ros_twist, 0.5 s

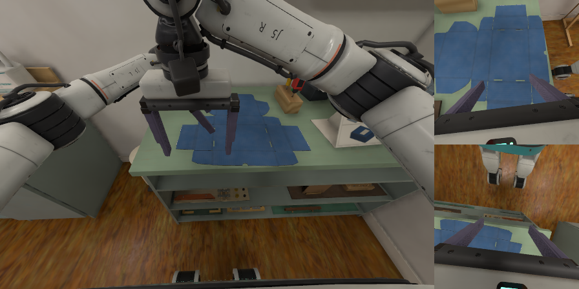R 371 36 204, 0 0 -100, 0 100 0, 128. L 627 16 95, 4 -48 -88, -99 -11 2, 128. Base. Head -2 47. Camera 150 -2 455, 68 -2 -73, -3 -100 0

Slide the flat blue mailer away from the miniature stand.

right_twist: {linear: {x: 0.000, y: 0.000, z: 0.000}, angular: {x: 0.00, y: 0.00, z: 0.00}}
right_gripper: {position: 0.128}
left_twist: {linear: {x: 0.038, y: 0.110, z: 0.017}, angular: {x: 0.62, y: -0.20, z: -0.21}}
left_gripper: {position: 0.128}
cmd_vel: {linear: {x: 0.000, y: 0.000}, angular: {z: 0.000}}
head: {pan: 0.00, tilt: 0.00}
